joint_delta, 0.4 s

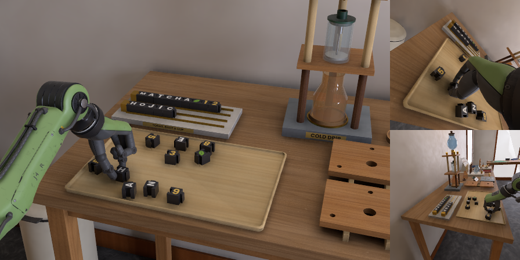R joints -8 8 127 -82 -5, 420 -212 26, 2 -20 -98, 100 9 0, 9, tips 15 31 125, 15 65 125, 6 44 74, -10 40 65. Torso joints 682. Base. Camera -245 -778 596, 76 44 -49, 50 -87 0

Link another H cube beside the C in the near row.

R525503527448503491t502516494i503485495m500500495r500500496 B500500500
